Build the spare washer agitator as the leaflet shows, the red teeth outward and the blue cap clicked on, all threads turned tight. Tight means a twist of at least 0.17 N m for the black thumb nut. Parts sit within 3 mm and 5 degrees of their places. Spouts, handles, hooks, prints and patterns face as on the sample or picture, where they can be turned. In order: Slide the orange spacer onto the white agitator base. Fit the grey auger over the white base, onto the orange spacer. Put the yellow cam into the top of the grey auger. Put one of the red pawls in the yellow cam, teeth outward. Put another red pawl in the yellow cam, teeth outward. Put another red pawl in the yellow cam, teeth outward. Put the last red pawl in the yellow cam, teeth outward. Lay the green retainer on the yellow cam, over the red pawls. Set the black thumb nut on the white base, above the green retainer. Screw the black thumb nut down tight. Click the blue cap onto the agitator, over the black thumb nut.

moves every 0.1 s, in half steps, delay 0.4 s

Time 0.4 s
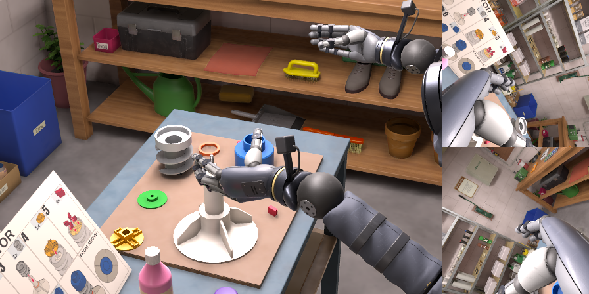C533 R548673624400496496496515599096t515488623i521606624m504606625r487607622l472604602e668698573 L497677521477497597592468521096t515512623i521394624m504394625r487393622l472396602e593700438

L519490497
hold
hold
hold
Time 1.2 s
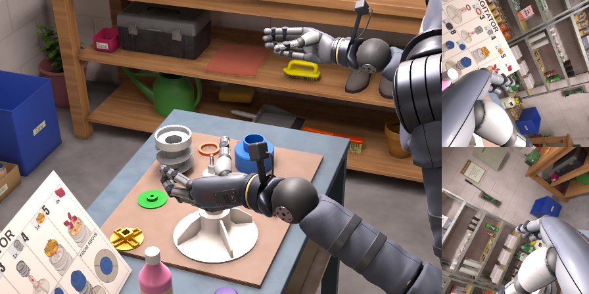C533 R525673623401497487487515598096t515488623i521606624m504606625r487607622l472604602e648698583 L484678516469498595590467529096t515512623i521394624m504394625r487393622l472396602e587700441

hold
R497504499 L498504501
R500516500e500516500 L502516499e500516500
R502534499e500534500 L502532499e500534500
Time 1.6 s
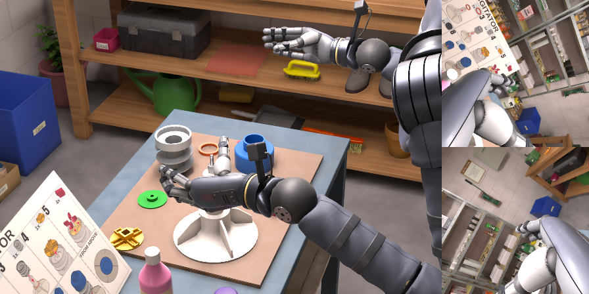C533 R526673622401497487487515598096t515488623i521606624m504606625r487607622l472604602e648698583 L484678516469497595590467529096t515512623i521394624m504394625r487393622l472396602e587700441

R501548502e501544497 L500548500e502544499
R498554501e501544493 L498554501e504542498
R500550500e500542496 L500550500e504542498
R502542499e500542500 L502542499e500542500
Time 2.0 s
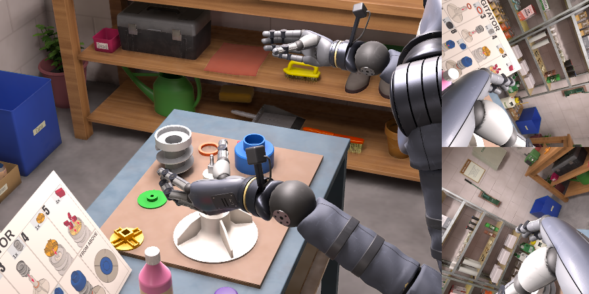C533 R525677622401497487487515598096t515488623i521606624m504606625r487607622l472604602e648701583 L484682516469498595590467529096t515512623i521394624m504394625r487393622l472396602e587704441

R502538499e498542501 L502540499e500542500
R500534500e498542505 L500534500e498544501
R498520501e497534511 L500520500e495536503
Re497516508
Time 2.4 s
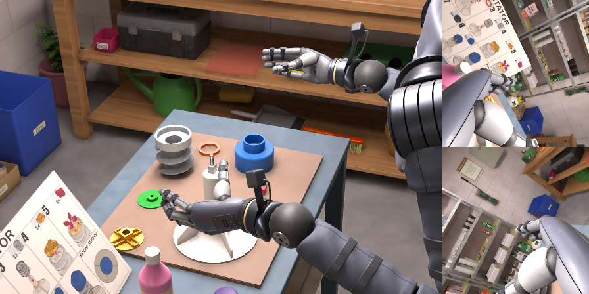C533 R525687622401497487487515598096t515488623i521606624m504606625r487607622l472604602e649708582 L484691516469497595590467529096t515512623i521394624m504394625r487393622l472396602e588710441

R500500500
hold
L500502500
hold
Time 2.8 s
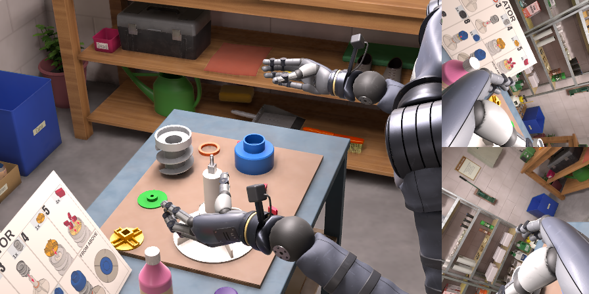C533 R525692623401497487487515598096t515488623i521606624m504606625r487607622l472604602e648717584 L484697516469498595590467529096t515512623i521394624m504394625r487393622l472396602e587720441

Rm500498500
Ri498500500m500481499r500489501l500498501
Ri496500500m500456485r500458494l502476507
Ri495500500m502445462r502437467l506446496
Rm502459456r503449447l507439468
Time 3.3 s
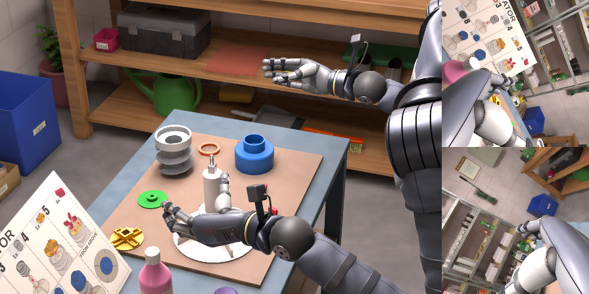C533 R525692623401497487487515598096t515488623i521606624m504606625r487607622l472604602e648717583 L484697516469498595590467529096t515512623i521394624m504394625r487393622l472396602e587720441

Ri498500500m502482469r502476456l505461455
Rr501496479l501489465
Rm500499493l500501483
Rr500500498
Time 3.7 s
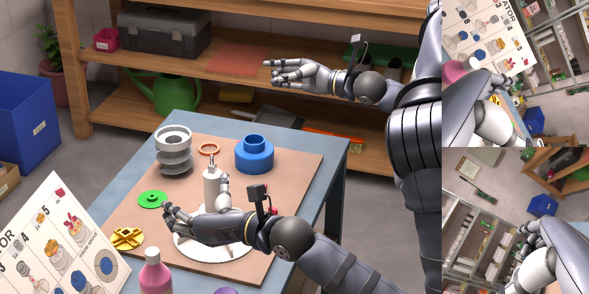C533 R525692623401497487487515598076t515488623i517605624m505553600r488551603l476563606e648717583 L484697516469498595590467529096t515512623i521394624m504394625r487393622l472396602e587720441

Rr500501496l501500497 Le506504515
Le516510539
Rr500500498 Le522514559
Rr500500499 Le522512568
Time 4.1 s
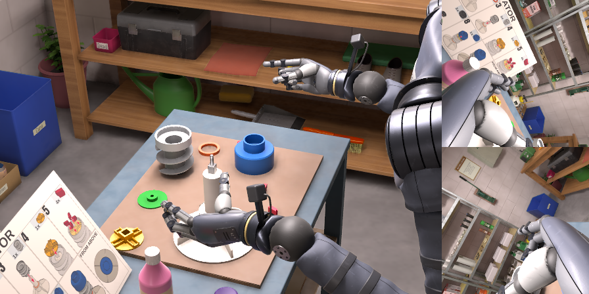C533 R525692623401497487487515598072t515488623i516605624m506544576r490539570l478539562e648717583 L484697516469498595590467529096t515512623i521394624m504394625r487393622l472396602e587720441

Le522510572
Le519508576
Le517504579
R498500501502498499500t500507502i500493502 L500500500501500502500e511502555
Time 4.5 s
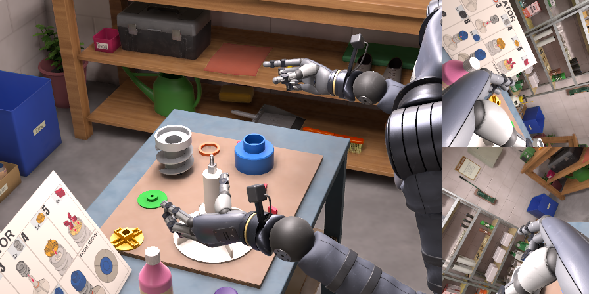C533 R525692623401497487487515598072t515488623i516605624m506543575r490540566l479539560e648717583 L484697516469497595590467529096t515512623i521394624m504394625r487393622l472396602e591722452

R496502505504496500500t500512501i500489501 L499500498500502504500e501500506
R490508507510492502500t500511501i500489501 L498498496499506512500e491498453
R483512511519486501500t500511500i500489500 L498498492497510520500e482492406
R477518517524482499500t500504501i500495501m500500499 L497498490495512525500e471484380
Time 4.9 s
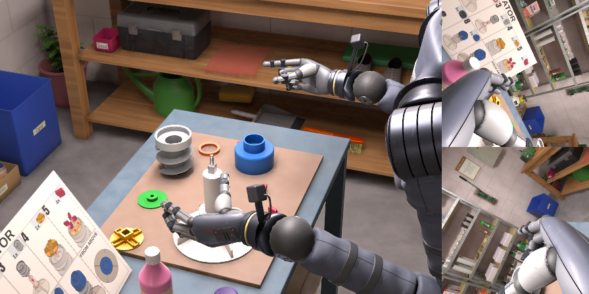C533 R525692623401497487486514598070t515489623i516604624m506543575r490540566l479539560e648717584 L484697516469497595590467529096t515512623i521394624m504394625r487393622l472396602e595723467

R472524524525478496500t500519500i500481500m500500497r500501498l500500498 L498498488493516529500e461476374
R466530529526476493500t500501500i499500500m501500500r500501500l500500499 L496496484490518528500e450466375
R462534531526476493500t501515499i501486499m500500499r500500499l500500499 L495494482487516527500e444454380
R462538531527478491500t500496499i500506499m500500501r500500501l500500501 L494494480483516524500e441446388
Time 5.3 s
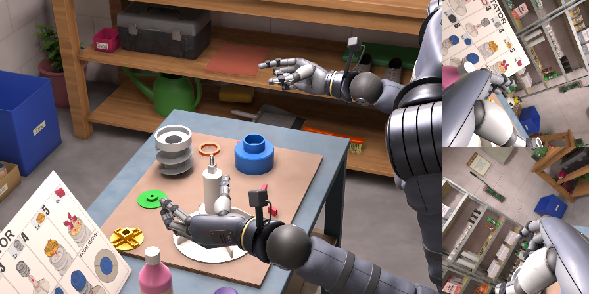C533 R522695625403499477477502597049t515503625i516590626m506543575r490540566l479539560e649715593 L484696515475496597595480523096t515512623i521394624m504394625r487393622l472396602e591721450

R460540532525478487500t500495499i500505499m500500501 L495494478481518524500e440438398
R459542533523478483500 L495494478477518521500e444436414
R459544533522478482500 L494492480475516517500e457446439
R458548531523480479500 L495492482473516514500e466458457
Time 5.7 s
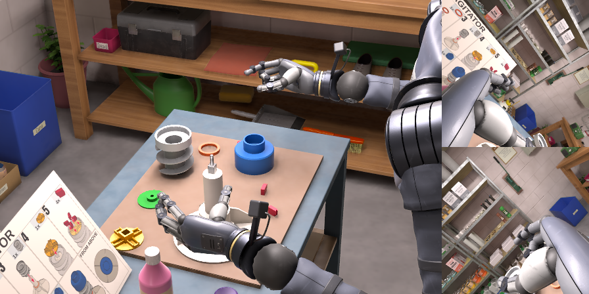C533 R515701630407508463462488592033t516513625i516579626m506543573r490540565l479539559e647711608 L484696512487500599599499513096t515512623i521394624m504394625r487393622l472396602e583715430

R459548529522480477500i500501500 L497492481471516513500e466460461
R459548526519482476500 L497492481469514510500e465452460
R459550526518482475500 L497494481469514505500e462444459
R462548522517484473500 L498494483470512502500e461442464
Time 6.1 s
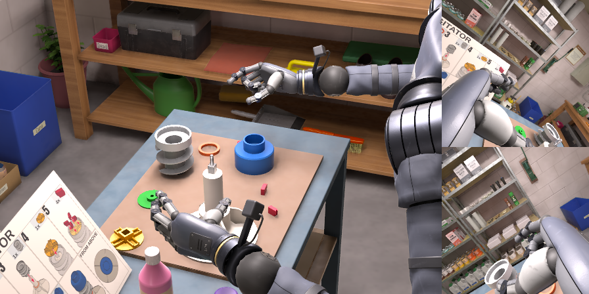C533 R505713637418529450444477580045t515506624i515587625m506543574r490540566l479539560e637698632 L483695507499519598599516498096t515512623i521394624m504394625r487393622l472396602e570701410

R469544519516486474500 L497496486470510500500
R473542514514488475500 L497496490472510499500
R475540509511490474500 L498496492473508496500
R476538506508490473500 L499498494475508495500
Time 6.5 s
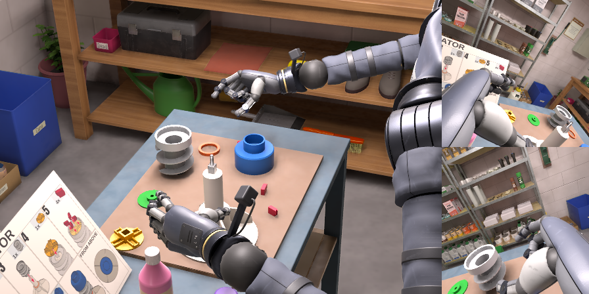C533 R498723641430547446431478569046t516505624i515588625m506543574r490540566l479539560e627688643 L482694503507538592597519485096t515512623i521394624m504394625r487393622l472396602e564692404

R480538504508490473500 L497500495474506493500
R479540500508492473500 L497498495475506491500
R481536499508494476500 L498498496477504492500
R488526499506496481500 L499500498483502493500
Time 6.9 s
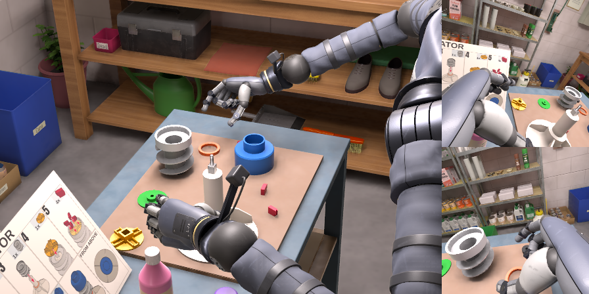C533 R492732644445563445422486562046t516505624i515588625m506543574r490540566l479539560e612675652 L482694500513556582596513475096t515512623i521394624m504394625r487393622l472396602e556681398

R496516500504496486500 L499500498489502497500
L502500499495502498500
hold
hold
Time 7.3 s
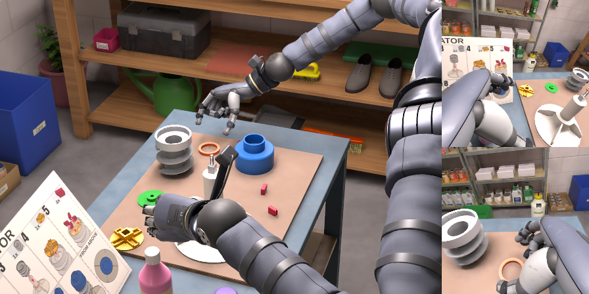C533 R489740644460574446418497557046t516505624i515588625m506543574r490540566l479539560e596664654 L482695499520568570596502470096t515512623i521394624m504394625r487393622l472396602e547670396

hold
R499506498
R497514499
R498526501
R498536501
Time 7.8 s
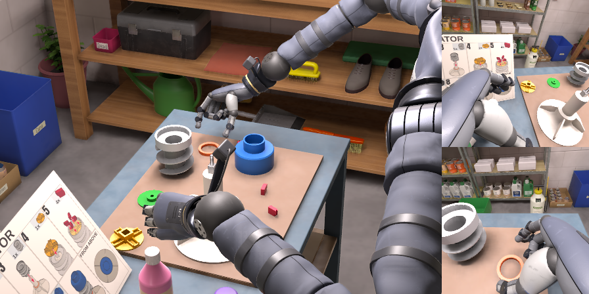C533 R489742644464576446417500556046t516505624i515588625m506543574r490540566l479539560e591660654 L482695499522571567595500469096t515512623i521394624m504394625r487393622l472396602e545667395

R496538497
R495534498
R496526497
R497520495
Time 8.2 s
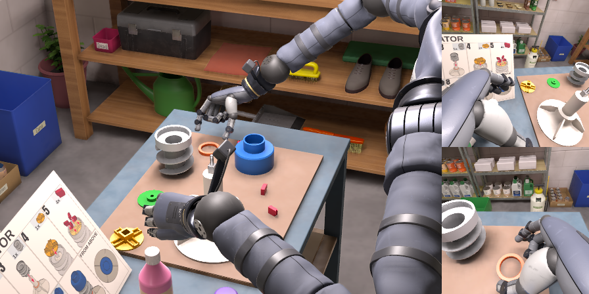C533 R488745644464576446417500556046t516505624i515588625m506543574r490540566l479539560e591663653 L482695499522571567595500469096t515512623i521394624m504394625r487393622l472396602e545667395

R498512496 L500498500
R499506498
R500504500
hold
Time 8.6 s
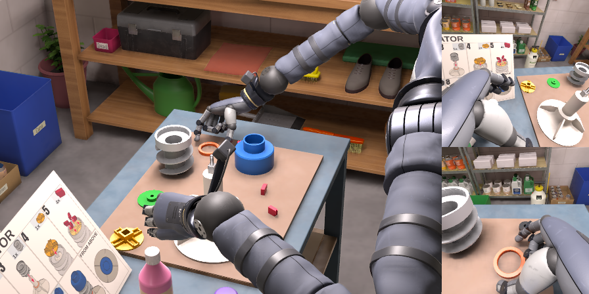C533 R487752644464576446417500555046t516505624i515588625m506543574r490540566l479539560e589669651 L482695499522571567595500470096t515512623i521394624m504394625r487393622l472396602e545667395

hold
hold
Rt500506500i500494500
hold
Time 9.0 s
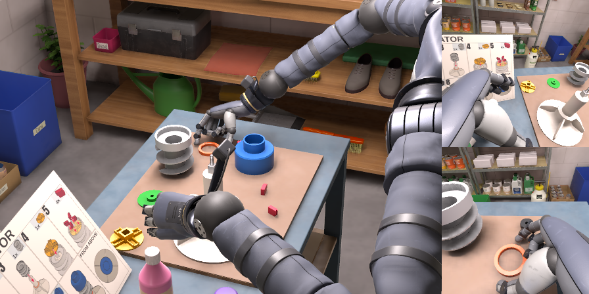C533 R487754643464576446417500556046t516505624i515588625m506543574r490540566l479539560e589671650 L482695499522571567595500470096t515512623i521394624m504394625r487393622l472396602e545667395

Ri500494500
Rt500505500i500494500
hold
Ri500495500
Rt499500500i500499500
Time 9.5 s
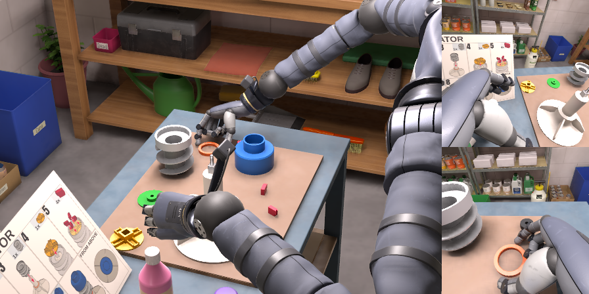C533 R487754643464576446417500556037t516510624i515582625m506543574r490540566l479539560e589671650 L482695499522571567595500469096t515512623i521394624m504394625r487393622l472396602e545667395

Rt500503500i500496500m500500498r500500498l500500498
Rt500504500i500497500m500500497r500500497
Rt500505500i500496500m500500497l501500497
R500498500t500505500i500496500m500500497r500500497l501501498
R500496500m500500497
R501488497i501495500r500501498l500501498
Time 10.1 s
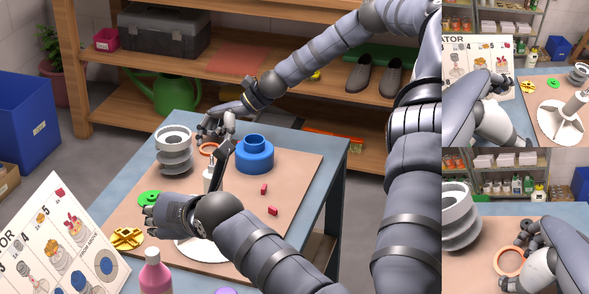C533 R487754643464576446417500556034t515512624i515578625m506543573r490540565l478539559e589671650 L482695499522571567595500469096t515512623i521394624m504394625r487393622l472396602e545667395

R503478494502500499500
R506464486502498499500
R509450475502494499500
R511438460501492497500
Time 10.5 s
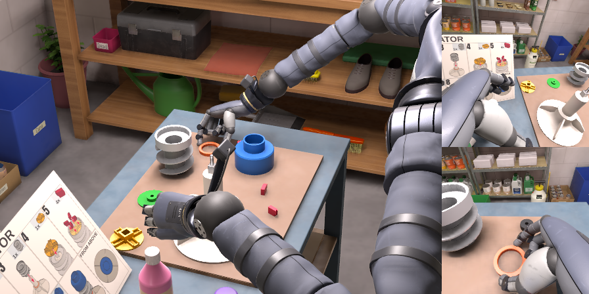C533 R487753643464576446417500556033t515513624i515578626m506544570r490540562l479540556e589671650 L482695499522571567595500469096t515512623i521394624m504394625r487393622l472396602e545667395

R511432449503488496500
R509430436504486498500
R508430430504484498500
R507432424502484499500
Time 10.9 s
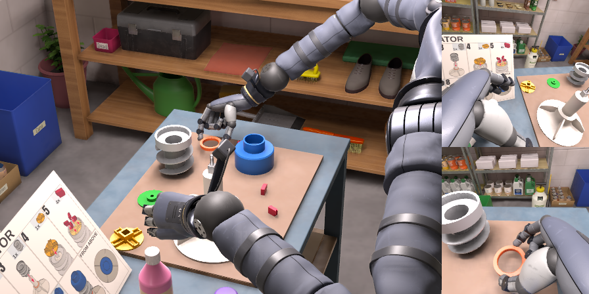C533 R488746640465577447416500554033t515513625i515578626m506543569r490541561l479540555e590663653 L482695499522571567595500469096t515512623i521394624m504394625r487393622l472396602e545667395

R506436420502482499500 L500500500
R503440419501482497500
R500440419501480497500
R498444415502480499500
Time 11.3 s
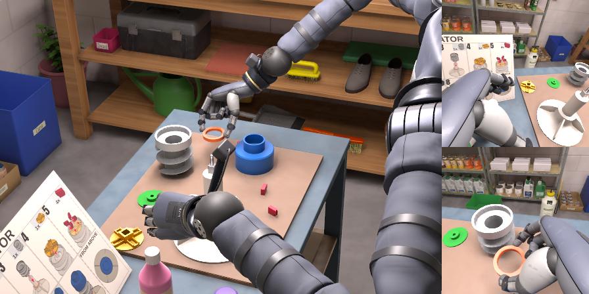C533 R491730626472579445411500545033t515513625i515578626m506543569r490541561l479540555e588643655 L482695499522571567595500469096t515512623i521394624m504394625r487393622l472396602e545667395

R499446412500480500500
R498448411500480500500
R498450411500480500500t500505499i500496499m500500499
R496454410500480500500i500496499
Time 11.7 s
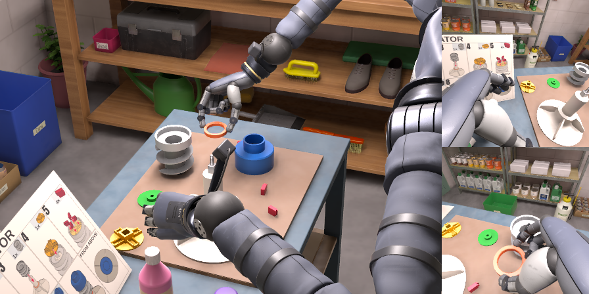C533 R492717608481580443405500532033t515513625i515578626m506543569r490541561l479540555e582629651 L482695499522571567595500469096t515512623i521394624m504394625r487393622l472396602e545667395

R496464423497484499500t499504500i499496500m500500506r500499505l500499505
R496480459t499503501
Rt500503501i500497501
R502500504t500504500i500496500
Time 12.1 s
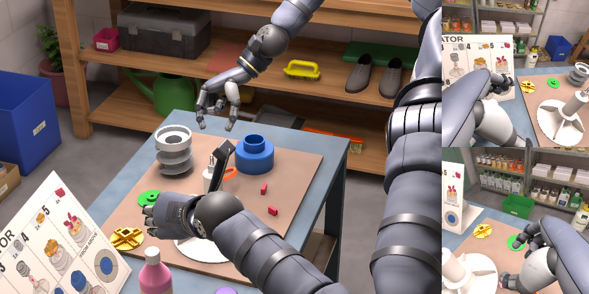C533 R492707591488580442402500520026t515518624i516573625m506543569r490541561l479540555e576621647 L482695499522571567595500469096t515512623i521394624m504394625r487393622l472396602e545667395

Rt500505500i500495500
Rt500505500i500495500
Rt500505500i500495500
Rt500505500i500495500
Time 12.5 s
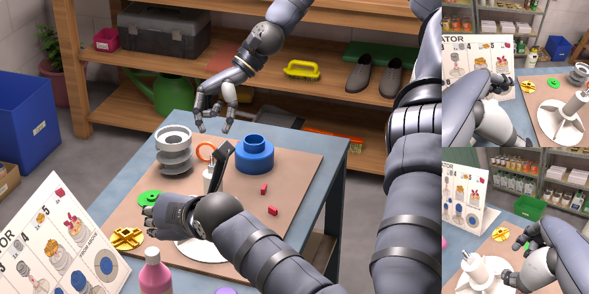C533 R491702581493580440401501513019t515522625i515569625m506543574r490540566l479539559e572617643 L482695499522571567595500469096t515512623i521394624m504394625r487393622l472396602e545667395

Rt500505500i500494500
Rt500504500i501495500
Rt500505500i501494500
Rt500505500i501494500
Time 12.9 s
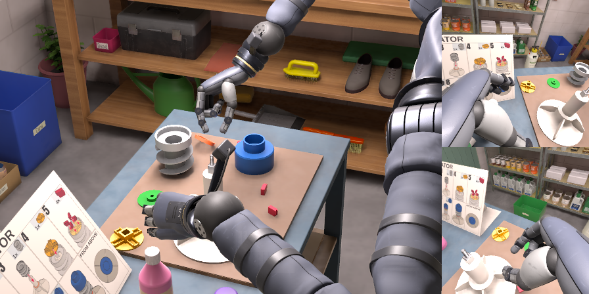C533 R491702581492580440401500513010t515528624i515563626m506543574r490540566l479539560e572617643 L482695499522571567595500469096t515512623i521394624m504394625r487393622l472396602e545667395

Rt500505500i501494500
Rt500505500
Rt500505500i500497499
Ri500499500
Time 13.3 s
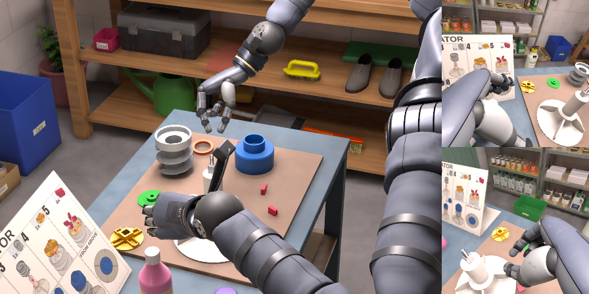C533 R492702581492580440401500513001t515534625i516556626m506543574r490540566l479539560e572617643 L482695499522571567595500469096t515512623i521394624m504394625r487393622l472396602e545667395

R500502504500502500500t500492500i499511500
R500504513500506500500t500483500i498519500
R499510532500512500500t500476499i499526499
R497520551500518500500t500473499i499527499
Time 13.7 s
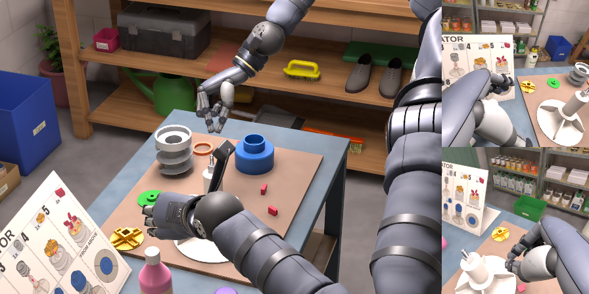C533 R492702581492580440401500513000t515539625i517552626m506543574r490540566l479539560e572617643 L482695499522571567595500469096t515512623i521394624m504394625r487393622l472396602e545667395

R495530568500526500500e531540529
R496536579500530500500i500510500e541554535
R495542586500532500500e543566534
R495546586500532500500e546570532
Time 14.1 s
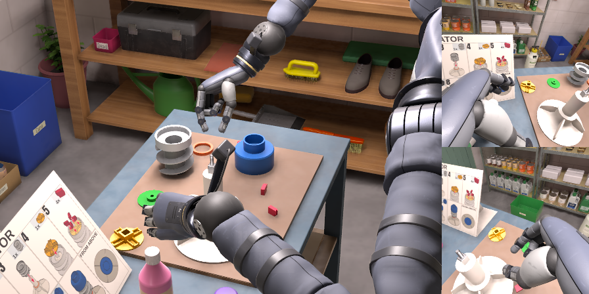C533 R491704586489580441402500519023t515521625i515574626m506544575r490540566l479539560e575619646 L482695499522571567595500469096t515512623i521394624m504394625r487393622l472396602e545667395

R497548585501532502500e540570524
R496550583503532501500e534562518
R495552582502532499500e523556510 Le499496498
R495554582500532500500e514550506 Le499496498
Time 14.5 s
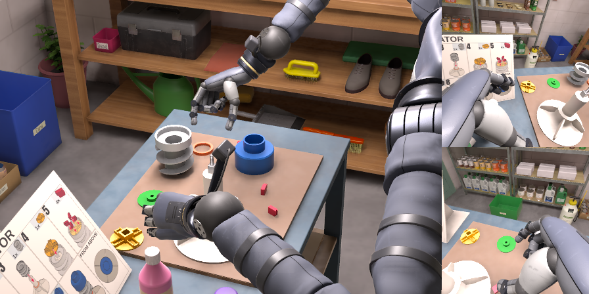C533 R489712603476580444409501540045t515506624i515588625m506544575r490540566l479539560e583632653 L482695499522571567595500470096t515512623i521394624m504394625r487393622l472396602e545667395

R495556577500530500500
R494556575501530502500
R493558569501530502500
R494558562501528502500
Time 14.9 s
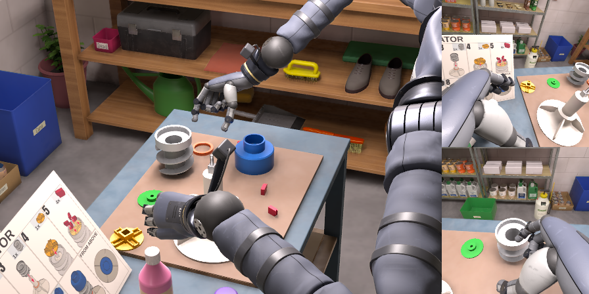C533 R488723621464580452420501561045t515505624i515588625m506544575r490540566l479539560e589644655 L482695499522571567595500470096t515512623i521394624m504394625r487393622l472396602e544666395

R494552548498524501500
R494546535498518501500
R493534522499512503500
R497522511501508502500
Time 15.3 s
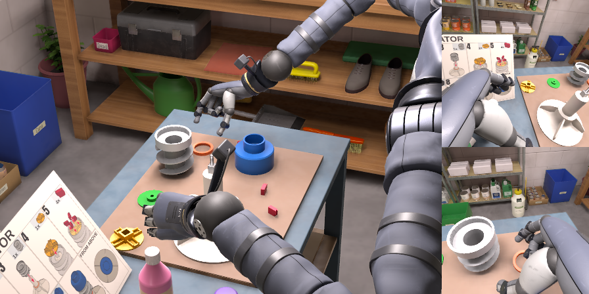C533 R486736637454580461436500576045t515505624i515588625m506544575r490540566l479539560e589655654 L482695499522571567595500470096t515512623i521394624m504394625r487393622l472396602e544666395

R498512505501506502500
hold
R499500498500500500500
hold
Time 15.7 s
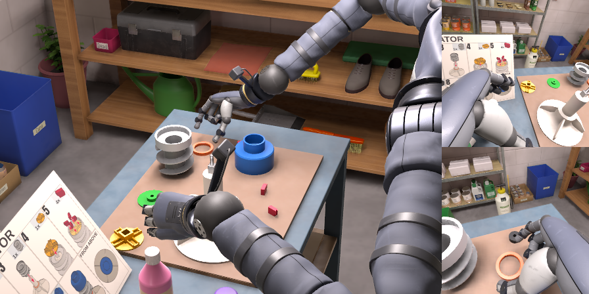C533 R485744644449579466444500583045t515505624i515588625m506544575r490540566l479539560e588661653 L482695499522571567595500470096t515512623i521394624m504394625r487393622l472396602e544666395

hold
R500502500
R499508498
R499514498
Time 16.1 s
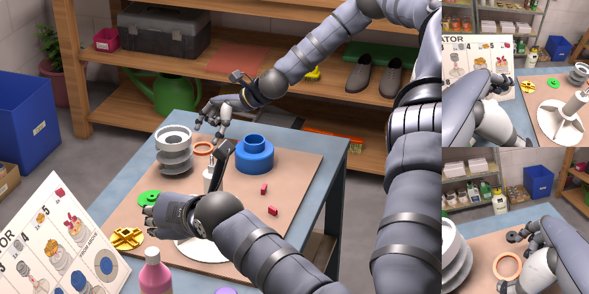C533 R485746645448579467447500585045t515505624i515588625m506544575r490540566l479539560e587663653 L482695499522571567595500469096t515512623i521394624m504394625r487393622l472396602e544666395

R496522497
R496526497
R496526497e498526492
R496520497e498524492
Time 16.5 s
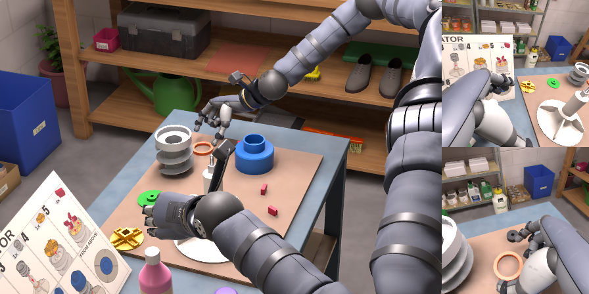C533 R485747644448579467446500584045t515505624i515588625m506544575r490540566l479539560e587664652 L482695499522571567595500469096t515512623i521394624m504394625r487393622l472396602e544666395

R496516497e499516494
R497510499
R499506498
R497502499
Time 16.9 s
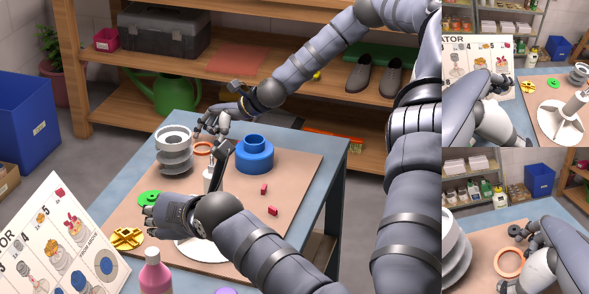C533 R484752644448579467446500584045t515505624i515588625m506544575r490540566l479539560e586667651 L482695499522571567595500470096t515512623i521394624m504394625r487393622l472396602e544666395

hold
hold
Rt500503501i500499500
Rt500507500i500495500
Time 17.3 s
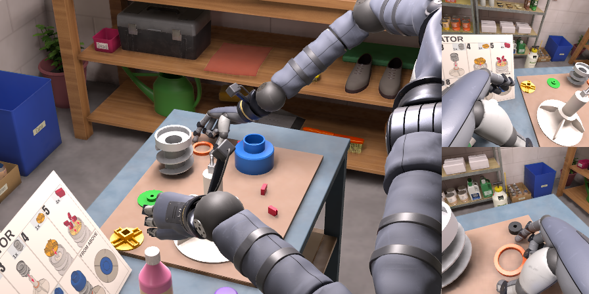C533 R483754644448579467446500584045t515505624i515588625m506544575r490540566l479539560e585670650 L482695499522571567595500470096t515512623i521394624m504394625r487393622l472396602e544666395

Rt500506500
Ri500495500
Rt499504500i500495500
Ri500495500
Rt499504500i500495500
Rt499504500i500495500
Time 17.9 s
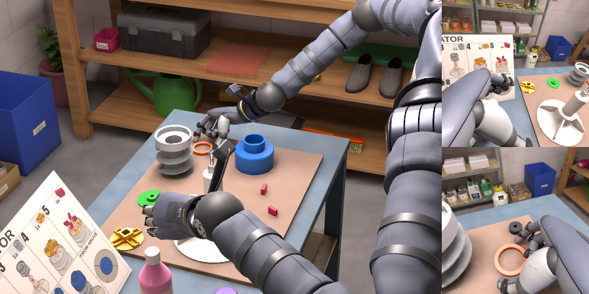C533 R483754644448579467446500584039t516510624i515584625m506544575r490540566l479539560e585670650 L482695499522571567595500469096t515512623i521394624m504394625r487393622l472396602e544666395

Rt499502500i500498500
Rt499506500i500495500m500500498r500500498l500500498
Rt500509499i501493499m500500497r500500497l501500497
Rt500510499i501492499m500500497
Ri501492499m500500497r500500497l501501497
R500498500i500492499m500500497r500500497
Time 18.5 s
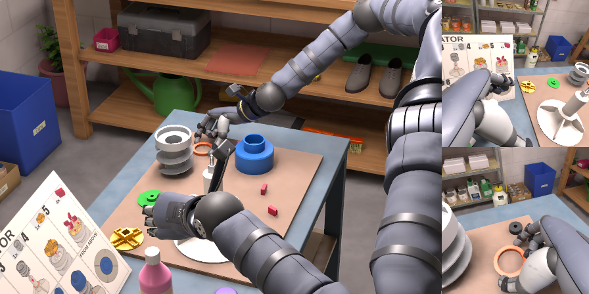C533 R483754644448579467446500584034t516512624i515578626m506544575r490540566l479539560e585670650 L482695499522571567595500470096t515512623i521394624m504394625r487393622l472396602e544666395

R500494500m500500497l500500498
R501486497500498500500m500500497r500500497l500500498
R503474494498496501500
R510460485498490501500t500507499i501492499m500500497r500501497l500501498
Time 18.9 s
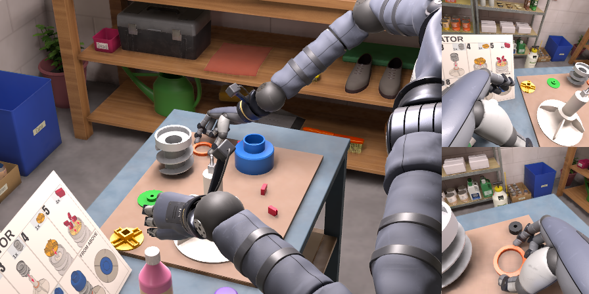C533 R483754644448579467446500584033t516513624i515578625m506544571r490540562l479540556e585670650 L482695499522571567595500469096t515512623i521394624m504394625r487393622l472396602e544666395

R517444477499484503500m500500497l500501498
R521430462499478503500t500508499
R522424452497472504500m500501498r499501499l500501499e528442519
R519422442496468502500e522438516
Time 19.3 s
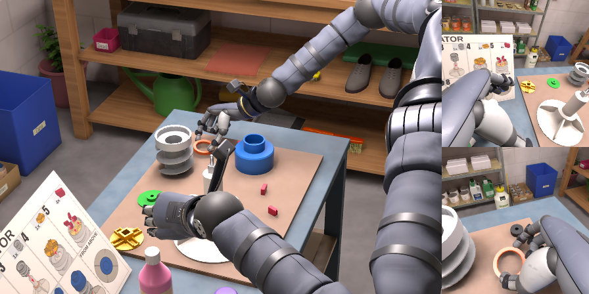C533 R484750643449578465445500583027t515517624i515574625m506544567r491540559l479540554e586668651 L482695499522571567595500469096t515512623i521394624m504394625r487393622l472396602e544666395

R518424436498466501500e515438510 Le501506502
R515428429498466501500
R511432426500464500500
R508436421500464500500
